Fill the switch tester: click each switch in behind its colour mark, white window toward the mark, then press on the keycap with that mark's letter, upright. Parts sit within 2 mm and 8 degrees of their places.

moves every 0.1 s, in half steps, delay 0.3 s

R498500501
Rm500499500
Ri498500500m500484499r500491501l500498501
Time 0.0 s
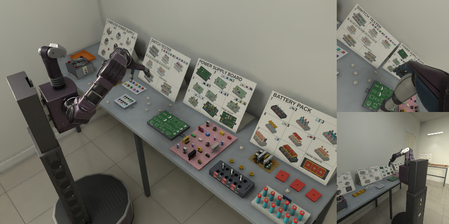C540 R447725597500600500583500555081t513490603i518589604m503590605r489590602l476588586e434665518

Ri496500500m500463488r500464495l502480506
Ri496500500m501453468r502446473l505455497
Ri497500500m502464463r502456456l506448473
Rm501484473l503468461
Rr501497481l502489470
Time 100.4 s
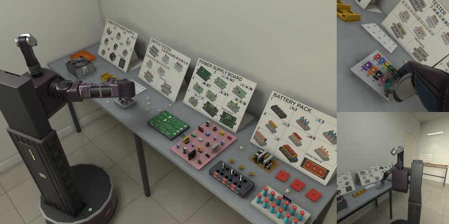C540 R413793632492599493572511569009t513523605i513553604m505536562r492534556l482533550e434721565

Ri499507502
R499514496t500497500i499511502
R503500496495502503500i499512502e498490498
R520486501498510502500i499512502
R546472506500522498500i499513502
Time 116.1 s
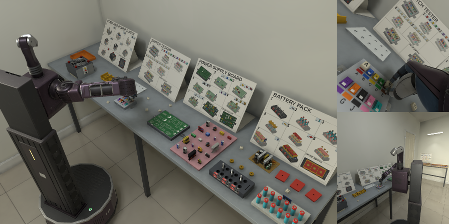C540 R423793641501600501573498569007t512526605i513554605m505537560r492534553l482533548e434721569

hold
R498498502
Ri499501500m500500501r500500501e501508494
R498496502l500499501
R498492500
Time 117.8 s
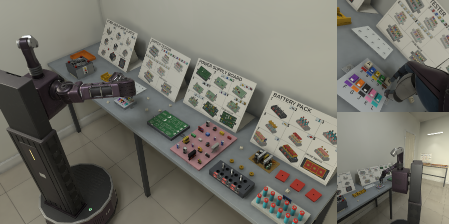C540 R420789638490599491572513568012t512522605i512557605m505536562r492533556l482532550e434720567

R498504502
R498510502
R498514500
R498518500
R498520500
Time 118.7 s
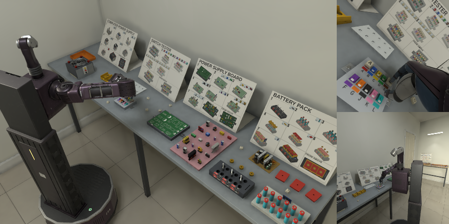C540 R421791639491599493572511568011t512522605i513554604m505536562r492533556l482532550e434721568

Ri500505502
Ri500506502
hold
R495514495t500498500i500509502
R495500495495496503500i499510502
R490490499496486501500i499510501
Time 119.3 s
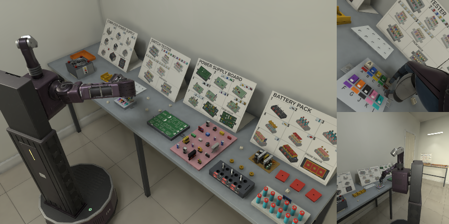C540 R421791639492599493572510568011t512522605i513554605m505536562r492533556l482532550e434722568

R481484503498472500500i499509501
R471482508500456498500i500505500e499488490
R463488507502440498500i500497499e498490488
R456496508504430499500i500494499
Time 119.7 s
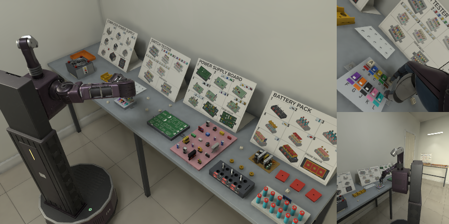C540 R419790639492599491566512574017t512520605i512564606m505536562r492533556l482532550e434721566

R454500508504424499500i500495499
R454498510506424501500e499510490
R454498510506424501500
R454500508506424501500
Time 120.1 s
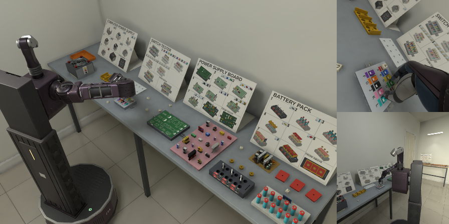C540 R413788640497600491534510593016t512520605i512561606m505536562r492533556l482532550e434720565

R456500508504424501500
R456500510504424501500
R456500510506424503500e500504530
R454500510506424503500
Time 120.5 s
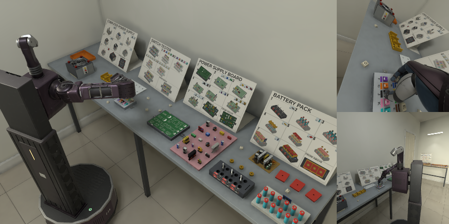C540 R403788642501600494477507597016t512520605i512559605m505536562r492533556l482532550e434720565

R454500508506424503500
R454498508504422503500
R456500508503422505500
R456500510501424504500
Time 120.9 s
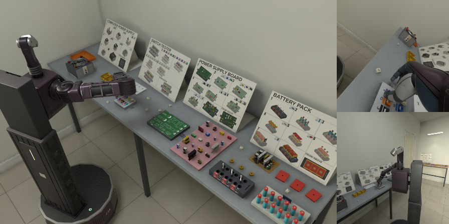C540 R396788644502600497437504578016t512520605i512559605m505536562r492533556l482532550e434720570

R456500508501426504500
R461504507501434504500e487512565
R469514506501448504500
R479522505500466502500
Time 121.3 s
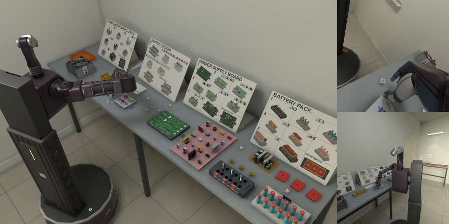C540 R388788646501600500407501536016t512520605i512559605m505536562r492533556l482532550e433723580

R488528502500482502500
R494522499
hold
hold
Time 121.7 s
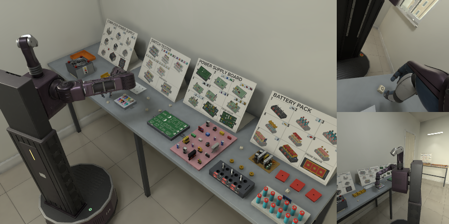C540 R382792647498600500400498504016t512520605i512559605m505536562r492533556l482532550e430727592

R498500500500500498500
hold
hold
R498502500
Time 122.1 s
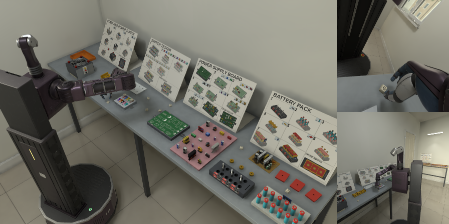C540 R382793647498600500400498504016t512520605i512559605m505536562r492533556l482532550e430727592

R498508498
R498518498500498500500
R498526498
R498526500
R498522500
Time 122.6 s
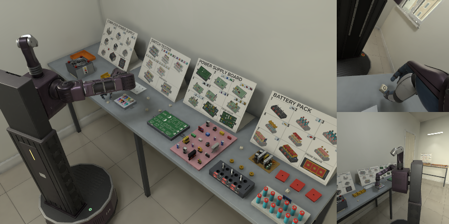C540 R382795646498600500400498503016t512520605i512559605m505536562r492533556l482532550e430728592

R498514500
R498508500t500505500i500494500
Ri501489500
Rt500505500i500494500
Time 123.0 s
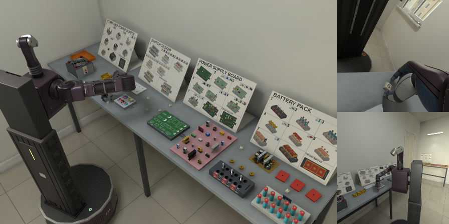C540 R382799646498600500400498503016t512520605i512559605m505536562r492533556l482532550e429731593

Rt500505500i500494500
Rt500505500i500497500
Rt500502499i500497499
R498498500m500500499r499500499l500500499
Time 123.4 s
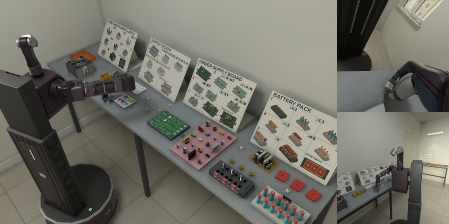C540 R382800646498600500400498503007t512525605i513552606m505536562r492533556l482532550e429731593

R498486500r499501498
R498470500m500500498e503482496
R498450500500504500500l500501499e505468491
R500438498500510500500
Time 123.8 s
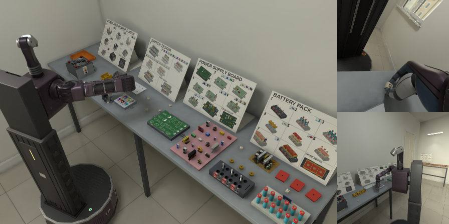C540 R382800646498600500400498503006t512525605i513551605m505537562r492533555l482533550e429731593

R506448499500524500500
R512468498500540500500
R518486499500558500500
R523494497500568500500
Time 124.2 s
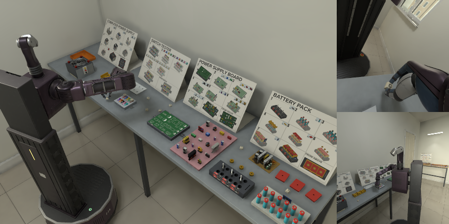C540 R383789646498600500401498510006t512525604i513550605m505537560r491534554l482533548e431725589

R525498497500574500500e508482443
R523500495500574500500
R523500495500576500500
R523498495500574500500
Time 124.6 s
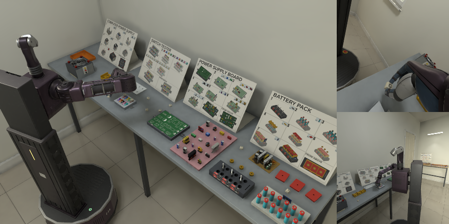C540 R387788646499600501414498551006t512525604i513550605m505537560r491534554l482533548e433722579

R523498497500574500500
R522500499500574500500
R522500499500576500500
R524498499500576500500
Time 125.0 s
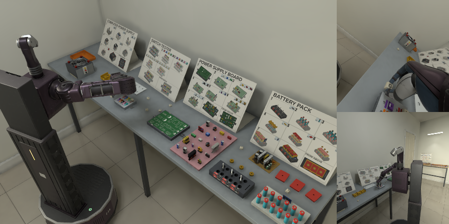C540 R392788645499600501449498586006t512525604i513550605m505537560r491534554l482533548e434720570

R524498499502578500500t501503500
R526498500502578498500
R524500499500576498500e501508522
R524500499500576500500e499504534
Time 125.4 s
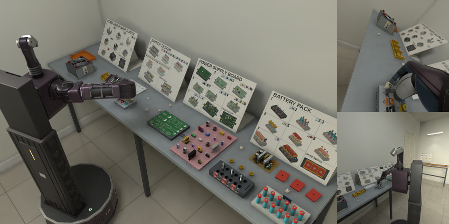C540 R397788645500600501491499600006t512525604i513550605m505537560r491534554l482533548e434723567

R522500499500574500500
R523500497500570500500
R516500498498558500500e496496546
R512502498498544500500e496476546
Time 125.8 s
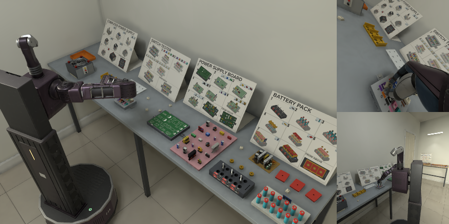C540 R402788644500600502547498588006t513525605i513551605m505537560r491534554l482533548e434726572

R506506499498524498500
R502512500498510498500
hold
R498504500
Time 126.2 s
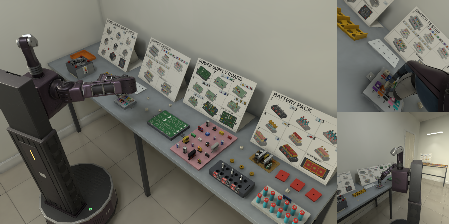C540 R405788644501600502572498569006t513525605i513551605m505537560r491534554l482533548e433724580

R498500500500500500500
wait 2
R498502500
R498506502
R498510502
R498514502
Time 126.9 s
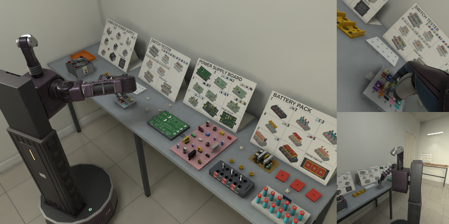C540 R406789644501600501573498569006t513525605i513551605m505537560r491534554l482533548e433724581

R498514500
R498512500e501494504
R498506500e501488504
R496502499500498500500t500501500i500499500
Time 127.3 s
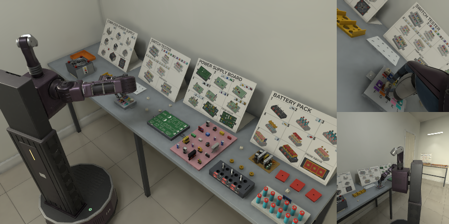C540 R406792644501600501573498569006t513525605i513551605m505537560r491534554l482533548e433726581

R496500499
Rt500499500i500501500
Rt500496500i500502500
Rt500495500i500503500
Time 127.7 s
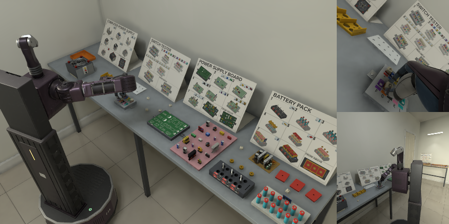C540 R406793644501600501572498569006t513526605i513551605m505537560r491534554l482533548e432724582

hold
Ri500502500
Rt500500499i500502500m500500501r500500501l500500501
Rt500501500m500500502
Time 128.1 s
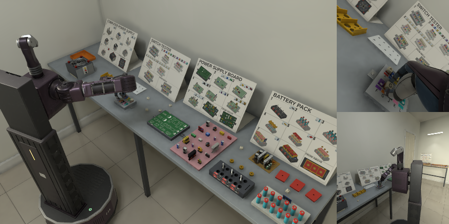C540 R405793644501600501572498569011t513522605i513554606m505537560r491534554l482533548e433724582

Rt500501500
R498498500i500501500r500499501
hold
R498496500
R498492500
R498488500
R498482500
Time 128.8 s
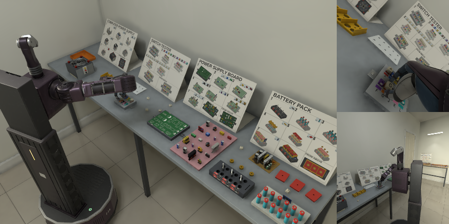C540 R405793644501600501572498569012t513522605i513556606m505537562r491534555l482533549e433724582

R496480499498500502500
R491482495493500507500
R488490488486500514500
R488494488486500516500
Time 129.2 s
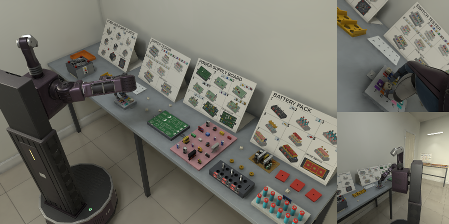C540 R405791644501600501572498569012t513522605i513556606m505537562r491534555l482533549e433723581

R489496490488500512500
R491498495493500507500
hold
hold
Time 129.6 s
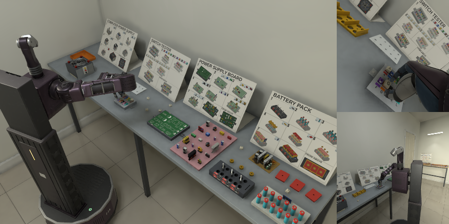C540 R403789642493599493572510569012t513522605i513557606m505537562r491533555l482533549e433721580

hold
R498502500
R498506500
R498512500
R498516502
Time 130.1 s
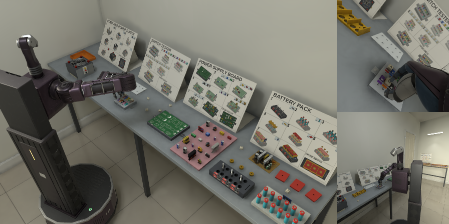C540 R402789641490599491572513569012t513522605i513557606m505537562r491533555l482533549e433721580

R498518502
R498520500
R498522498i499502500
R498522498i499503501
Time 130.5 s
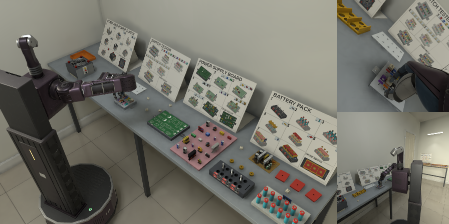C540 R402791642491599492572513569012t513522605i513555605m505537562r491533555l482533549e433722581

Ri499505501
Ri499506502
R497518493i499507502
Ri499508503
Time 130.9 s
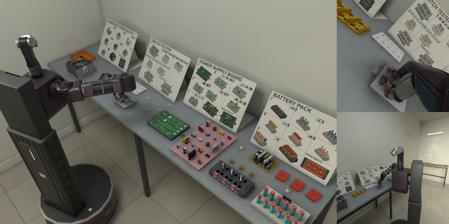C540 R403791642492599493572511569010t513522605i513553604m505537562r491533555l482533549e433723581

Ri499509503
R494512497t500498500i499512503
R492500499i499513502
R482492514496496501500i499513501e494482525
R465484533498490500500i499512501e486464555
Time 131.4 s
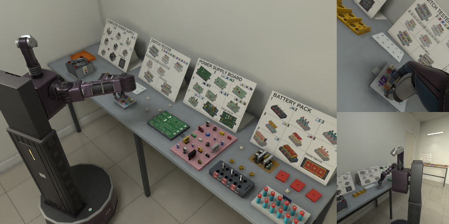C540 R403791642492599493572511569011t513522605i513553605m505537562r491533555l482533549e433723581

R444482557502486498500i500507500e471456589
R423488572505482497500i500496500e461462608
R412496582505478497500i501492499e452478612
R409498588505476497500e435476616
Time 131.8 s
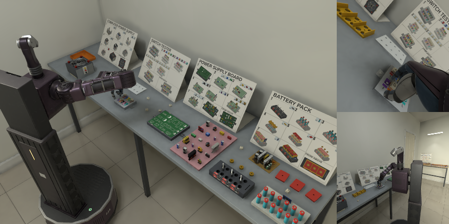C540 R396789648492599492568511573019t513520605i512567606m505537562r491533555l482533549e430717591

R407498588505476497500i500496499e428478607
R407498588507478495500e428488597
R407498588507476497500i500499500e430504583
R407498588507476497500e427510575
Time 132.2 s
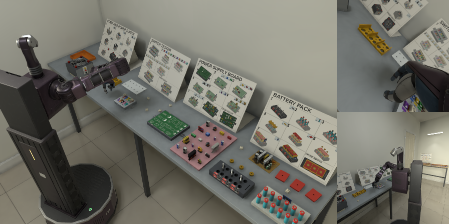C540 R382788662495600493558508581016t513520605i513560606m505537562r491533555l482533549e422714608

R407500588507476497500e426514566
R407500588507476497500e425522560
R407500586508476499500
R409498584508478499500
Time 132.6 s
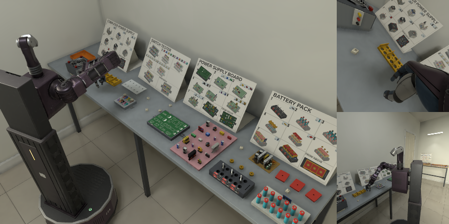C540 R361788682499600496543504590016t513520605i513559606m505537562r491533555l482533549e403713629

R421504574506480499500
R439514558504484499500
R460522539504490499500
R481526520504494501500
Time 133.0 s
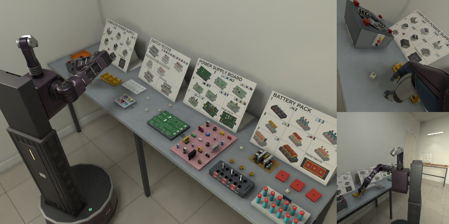C540 R344789698500600500529500596015t513520605i513559606m505537562r491533555l482533549e389718639

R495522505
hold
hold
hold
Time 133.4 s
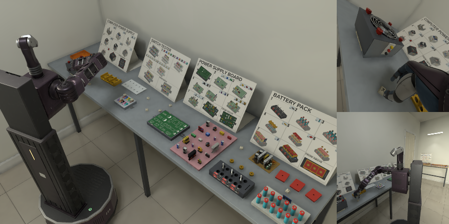C540 R339793704500600501523499597015t513520605i513559606m505537562r491533555l482533549e383723641

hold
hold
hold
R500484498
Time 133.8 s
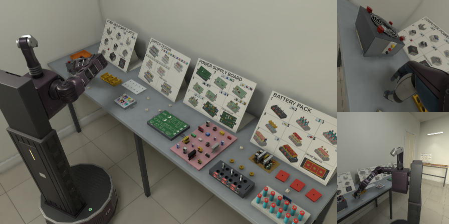C540 R339794704500600502523498597015t513520605i513559606m505537562r491533555l482533549e383724641

R499470494
R502468472500502500500
R505482448
R508498428500504498500
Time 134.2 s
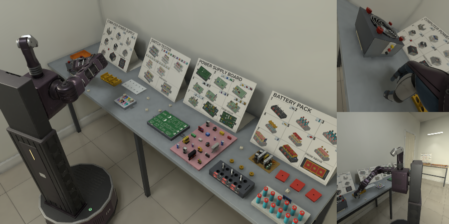C540 R339791703500600502524498597015t513520605i513559606m505537562r491533555l482533549e384722641

R506512426
R504524446500502500500
R500528472
R499520490
